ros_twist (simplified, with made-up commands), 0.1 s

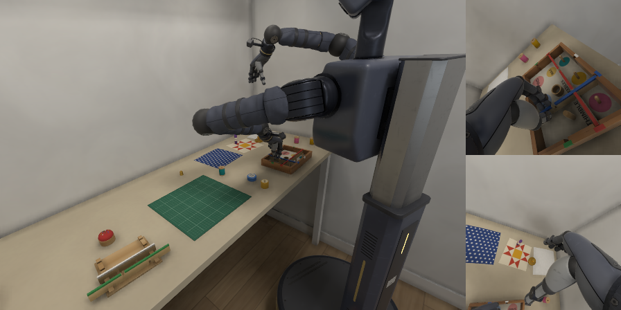R 577 40 402, 0 0 -100, 100 0 0, 96, tips 15 -12 123, 21 106 124, 4 106 125, -13 107 122, -28 104 102. L 443 16 40, 5 -7 -100, -35 93 -8, 7, tips 15 -36 125, 24 -58 126, 6 -58 126, -10 -43 56, -22 -42 51. Base. Camera -394 664 542, 82 -39 -42, -46 -89 -6

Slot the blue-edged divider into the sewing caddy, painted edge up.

right_twist: {linear: {x: 0.000, y: 0.000, z: 0.000}, angular: {x: 0.00, y: 0.00, z: 0.00}}
right_gripper: {position: 0.096}
right_thumb: {thumb_x: 0.000, thumb_y: 0.000, thumb_z: 0.000}
right_index: {index_x: 0.000, index_y: 0.000, index_z: 0.000}
right_middle: {middle_x: 0.000, middle_y: 0.000, middle_z: 0.000}
right_ring: {ring_x: 0.000, ring_y: 0.000, ring_z: 0.000}
right_little: {little_x: 0.000, little_y: 0.000, little_z: 0.000}
left_twist: {linear: {x: -0.004, y: 0.033, z: 0.152}, angular: {x: 0.01, y: 0.00, z: 0.08}}
left_gripper: {position: 0.012}
left_thumb: {thumb_x: 0.000, thumb_y: 0.000, thumb_z: 0.000}
left_index: {index_x: 0.000, index_y: 0.000, index_z: 0.000}
left_middle: {middle_x: 0.000, middle_y: 0.000, middle_z: 0.000}
left_ring: {ring_x: 0.001, ring_y: 0.013, ring_z: 0.042}
left_little: {little_x: 0.000, little_y: 0.000, little_z: 0.000}
cmd_vel: {linear: {x: 0.000, y: 0.000}, angular: {z: 0.00}}
